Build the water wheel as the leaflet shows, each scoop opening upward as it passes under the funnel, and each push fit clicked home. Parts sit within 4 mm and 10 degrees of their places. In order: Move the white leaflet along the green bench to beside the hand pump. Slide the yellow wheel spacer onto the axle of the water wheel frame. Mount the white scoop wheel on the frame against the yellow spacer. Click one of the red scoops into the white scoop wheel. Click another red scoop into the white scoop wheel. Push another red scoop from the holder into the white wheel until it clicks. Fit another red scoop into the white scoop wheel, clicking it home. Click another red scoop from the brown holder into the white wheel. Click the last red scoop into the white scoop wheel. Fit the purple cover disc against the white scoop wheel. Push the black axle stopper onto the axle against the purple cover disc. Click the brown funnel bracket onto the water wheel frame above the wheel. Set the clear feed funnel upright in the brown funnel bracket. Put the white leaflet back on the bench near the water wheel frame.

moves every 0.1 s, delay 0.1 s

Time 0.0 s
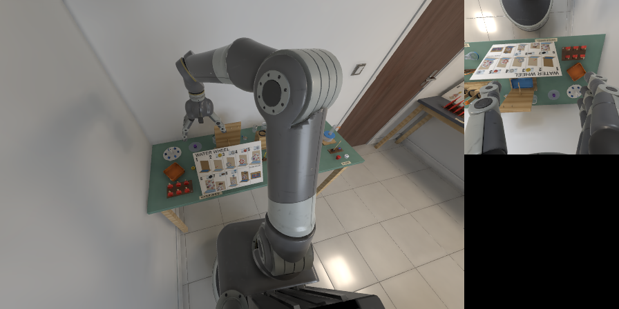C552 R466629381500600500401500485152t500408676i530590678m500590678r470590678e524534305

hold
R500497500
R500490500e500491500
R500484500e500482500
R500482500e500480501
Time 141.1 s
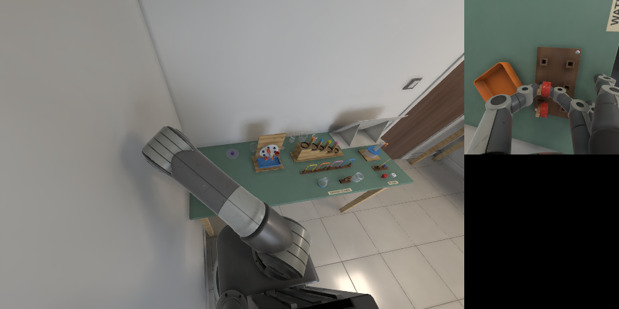C552 R478737357514596525519522404003t500484674i530602673m500511676r470602673e462576309

R501477500i500495502r500495502
R501476501501503501500i500495502
R503476504502506503500
R516480513503514508500r500498501
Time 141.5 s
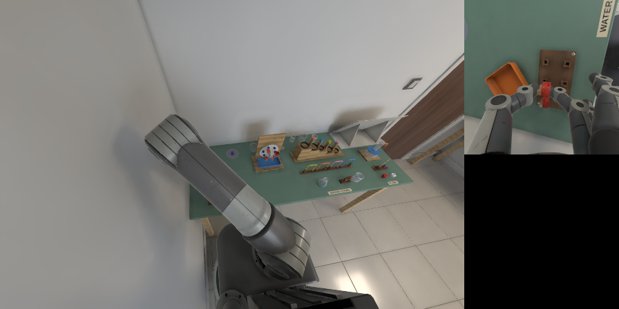C552 R478727357513596525516523404003t500484674i530596675m500511676r470596675e468566308

R530484524505522514500
R543488531505527517500
R551491532505528518500
R556493531506528518500e539497536
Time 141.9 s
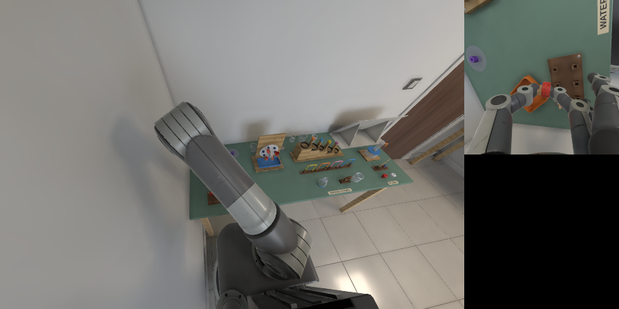C552 R490721366504596529484529406003t500484674i530595676m500511676r470595676e475562313

R557493528507528518500e545498536
R557494524507528518500
R558495520507528518500
R557496516508527518500
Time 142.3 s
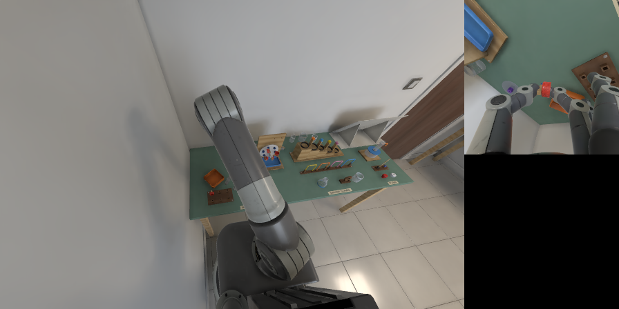C552 R517718380492591540434525429003t500484674i530595676m500511676r470595676e500562332

R555496513509525519500
R553496511510524519500e554512524
R552497508511524519500m500469483
R548498506512522519500
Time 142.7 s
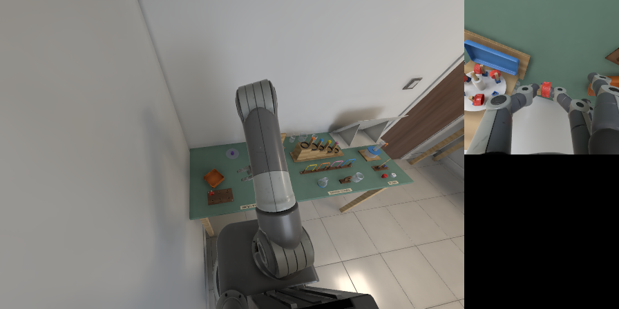C552 R540716386486581556407509464003t500485674i530595676m500511676r470595676e524566343

R545498505512520519500
R545498505513519520500e564524511
R545498506516518522500e557534512
R541498507517517523500e558538507
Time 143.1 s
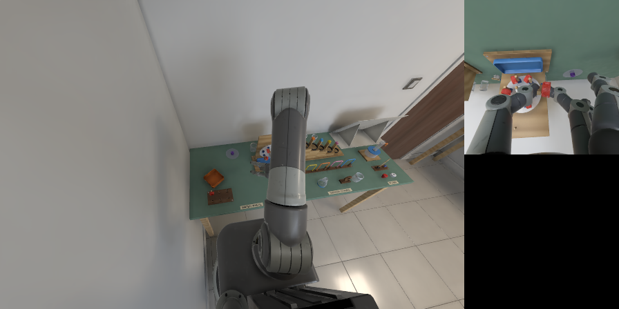C552 R561714389485564575401484494003t500485674i530595676m500511676r470595676e551576348

R536499509516514523500e564536498
R531499514516512522500
R523500523517510522500
R515500529515507520500
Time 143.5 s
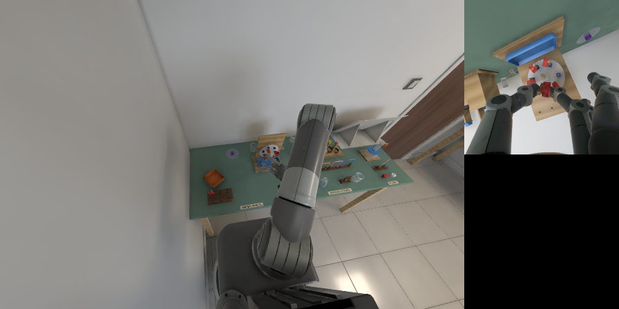C552 R576713395485539591413452507003t500485674i530595676m500511676r470595676e577590345

R506501525510504513500
R500501517506502507500
R497500510
R498500506501500501500
